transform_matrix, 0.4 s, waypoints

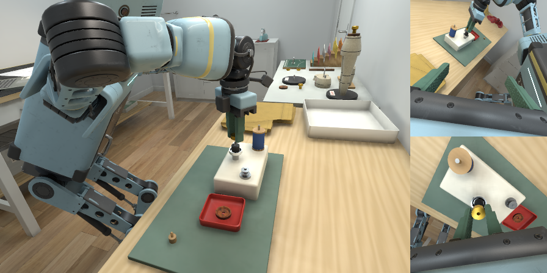R 492 -305 133, 1 0 -100, 43 -90 0, 25. L 446 102 281, -11 -89 -44, -96 -2 29, 110. Camera 397 -863 420, 2 89 -45, 100 -6 -6
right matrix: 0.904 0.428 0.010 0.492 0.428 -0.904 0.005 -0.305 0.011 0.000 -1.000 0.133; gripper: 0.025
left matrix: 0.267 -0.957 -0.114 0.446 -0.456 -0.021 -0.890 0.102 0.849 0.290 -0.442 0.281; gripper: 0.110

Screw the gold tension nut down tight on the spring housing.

right matrix: 0.903 0.429 0.012 0.492 0.429 -0.903 0.007 -0.306 0.014 -0.001 -1.000 0.131; gripper: 0.000
left matrix: 0.267 -0.957 -0.114 0.446 -0.456 -0.021 -0.890 0.102 0.849 0.289 -0.442 0.281
